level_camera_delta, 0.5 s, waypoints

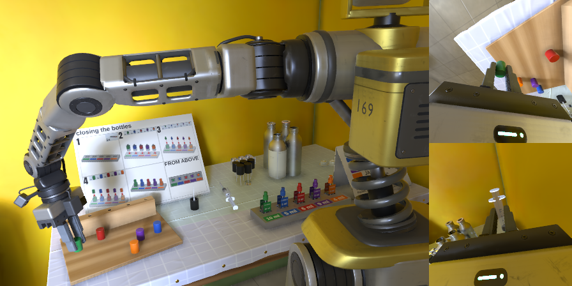R 535 248 1137, -11 2 99, 99 0 11, 15. L -350 455 665, 20 98 -5, 25 0 97, 21. Base. Camera 1293, -1 31 95, 100 4 0

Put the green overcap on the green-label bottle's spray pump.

R500499500500500500485 L591476542500500500492 B500500500
